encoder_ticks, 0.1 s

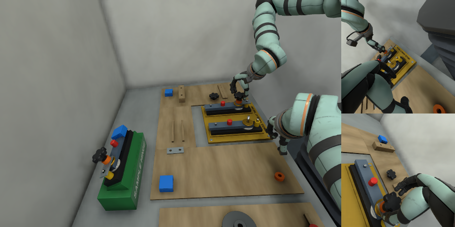R joints 51 79 -80 142 83 -127 -168, 307 -340 85, 0 -1 -100, 41 -91 1, 49, tips 13 9 104, 20 70 105, 5 70 105. L joints 65 34 -77 120 76 -62 26, 290 -55 98, -1 0 -100, 1 100 0, 30, tips 13 -10 91, 13 -69 91, 5 -36 62. Torso joints 286. Base. Camera 528 300 501, 8 -79 -60, -99 -2 -11
2631,2953,1133,3659,2990,599,135,49,13,9,104,20,70,105,5,70,105,2785,2435,1176,3418,2912,1339,2345,30,13,-10,91,13,-69,91,5,-36,62,286,0,0,2048

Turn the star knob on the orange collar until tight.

2632,2951,1133,3657,2995,598,139,40,13,14,104,20,65,105,6,65,105,2785,2435,1176,3418,2912,1339,2345,30,12,-10,91,13,-69,91,5,-36,62,286,0,0,2048
